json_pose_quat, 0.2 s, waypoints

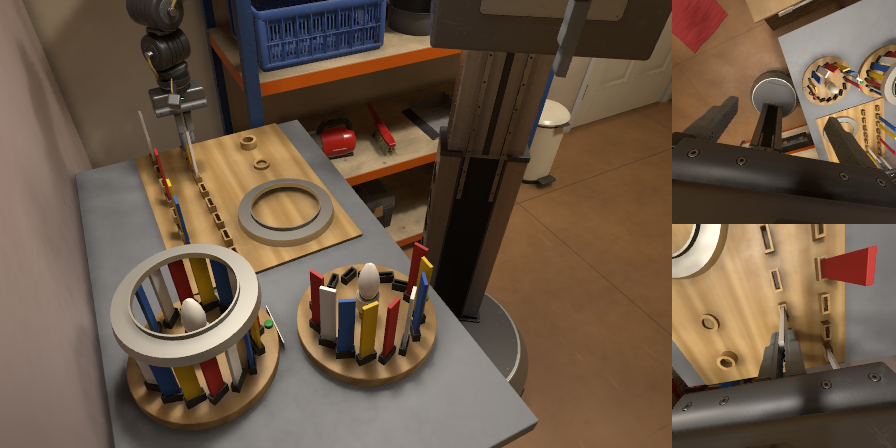R 50 -697 141, 0 0 -100, 58 -82 0, 5. L 457 -1 546, 0 0 -100, 0 -100 0, 110. Base. Camera 954 -221 759, -72 -10 -68, -14 99 0
{"right": {"position": [0.050, -0.697, 0.141], "rotation": [0.001, -0.953, -0.302, -0.001], "gripper": 0.005}, "left": {"position": [0.457, -0.001, 0.546], "rotation": [0.001, -1.000, -0.001, 0.000], "gripper": 0.110}, "base": [0.000, 0.000, 0.000]}

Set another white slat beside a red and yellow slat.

{"right": {"position": [0.050, -0.697, 0.152], "rotation": [0.000, -0.952, -0.307, 0.000], "gripper": 0.000}, "left": {"position": [0.458, -0.001, 0.545]}}
